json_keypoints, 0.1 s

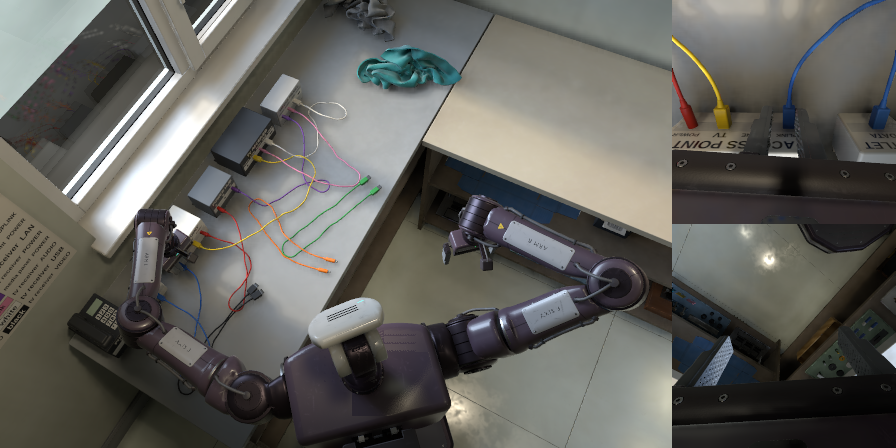R 329 -335 233, 0 0 -100, 0 100 0, 110. L 570 437 75, 2 2 -100, -68 73 0, 23. Base. Camera -135 5 1561, 43 -2 -90, -22 -97 -8
{"right": {"points": [329.4, -335.2, 353.3, 329.1, -400.3, 233.3, 329.1, -270.3, 233.3]}, "left": {"points": [568.2, 434.9, 194.7, 555.7, 452.9, 74.7, 584.9, 421.5, 74.7]}, "base": [0.0, 0.0, 0.000]}

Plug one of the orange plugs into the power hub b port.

{"right": {"points": [329.0, -335.5, 353.3, 328.8, -400.4, 233.3, 328.8, -270.4, 233.3]}, "left": {"points": [559.2, 398.4, 209.9, 550.4, 418.1, 90.0, 570.5, 380.2, 89.9]}, "base": [0.2, 0.2, 0.000]}
